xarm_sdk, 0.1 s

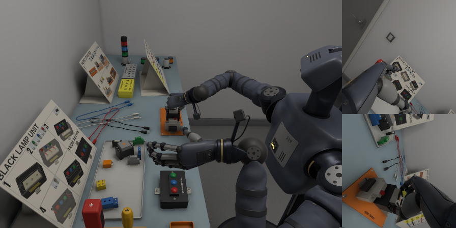R 479 -416 116, 3 -65 -76, 100 3 1, 24, tips 15 20 124, 14 73 125, 6 45 63, -10 43 56, -22 42 51. L 533 112 348, 63 -76 -17, -76 -64 4, 96, tips 15 12 123, 21 -106 124, 4 -106 125, -13 -107 122, -28 -104 102. Base. Camera 566 624 753, -6 -84 -54, -100 4 5
right.set_servo_cartesian([478.6, -416.4, 115.7, 179.2, 40.8, 91.2])
right.set_gripper_position(215)
right.move_thumb(14.9, 19.7, 124.1)
right.move_index(14.3, 72.7, 125.0)
right.move_middle(6.5, 45.3, 62.8)
right.move_ring(-10.1, 43.1, 55.8)
right.move_little(-21.8, 41.7, 51.2)
left.set_servo_cartesian([533.3, 111.9, 348.2, 166.1, -80.0, -36.1])
left.set_gripper_position(850)
left.move_thumb(15.1, 12.0, 123.1)
left.move_index(21.1, -105.7, 124.2)
left.move_middle(3.9, -106.2, 125.3)
left.move_ring(-12.6, -106.9, 121.5)
left.move_little(-28.1, -104.4, 102.2)
base.move(0.0, 0.0, 0.0)

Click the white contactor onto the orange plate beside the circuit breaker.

right.set_servo_cartesian([476.6, -415.5, 90.5, 179.8, 40.7, 90.3])
right.set_gripper_position(82)
right.move_thumb(17.3, 57.6, 110.2)
right.move_index(21.3, 34.6, 109.9)
right.move_middle(6.5, 44.5, 62.5)
right.move_ring(-10.2, 43.4, 55.6)
right.move_little(-21.2, 40.8, 52.0)
left.set_servo_cartesian([532.7, 112.0, 348.5, 166.1, -80.0, -36.2])
